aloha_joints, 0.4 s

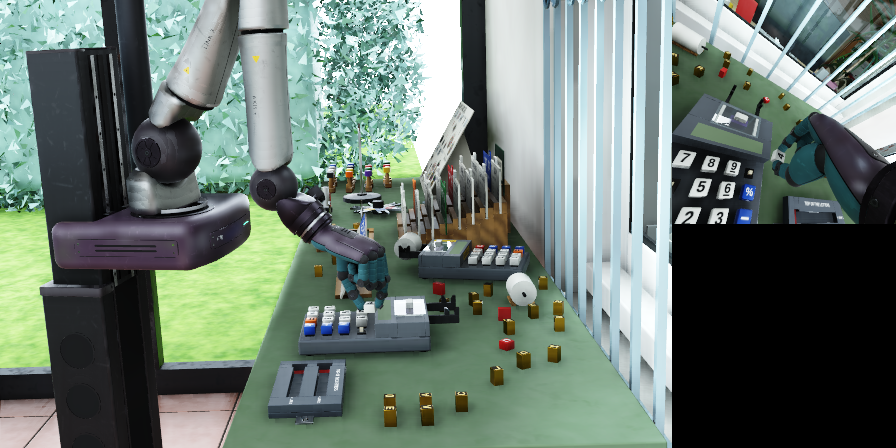R joints 10 33 -4 145 -12 -45 4, 405 -41 90, 16 0 -99, 99 -7 16, 6, tips 15 31 124, 16 59 125, 7 45 63, -10 42 56, -22 42 51. Torso joints 719. Base. Camera 708 -1361 501, -25 95 -21, 97 25 -5
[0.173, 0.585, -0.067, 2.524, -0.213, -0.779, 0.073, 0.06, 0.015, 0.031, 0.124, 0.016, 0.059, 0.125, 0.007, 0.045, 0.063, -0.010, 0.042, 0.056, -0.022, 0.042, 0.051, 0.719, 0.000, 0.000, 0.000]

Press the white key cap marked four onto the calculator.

[-0.353, 0.536, -0.017, 2.549, 0.960, -0.765, -0.051, 0.00, 0.016, 0.043, 0.121, 0.018, 0.049, 0.122, 0.007, 0.045, 0.063, -0.010, 0.042, 0.056, -0.021, 0.041, 0.052, 0.718, 0.000, 0.000, 0.000]
